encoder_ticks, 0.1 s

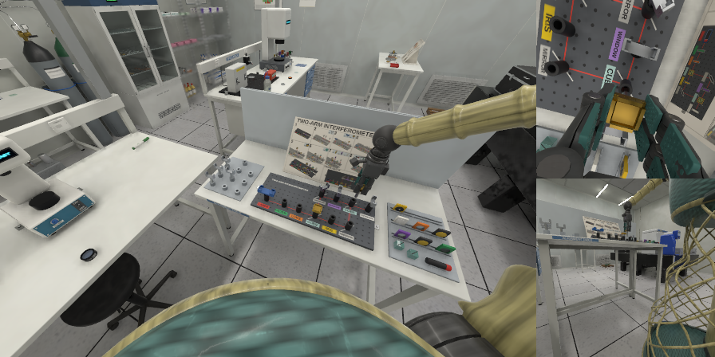R joints 154 50 1 120 -67 -49 -28, 586 -455 1004, 0 0 -100, 86 -51 0, 35. Torso joints 706. Base. Camera 132 -11 1557, 70 -8 -71, -12 -99 0
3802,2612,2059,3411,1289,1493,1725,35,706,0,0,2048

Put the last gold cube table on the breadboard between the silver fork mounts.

3790,2609,2058,3411,1282,1505,1729,0,706,0,0,2048
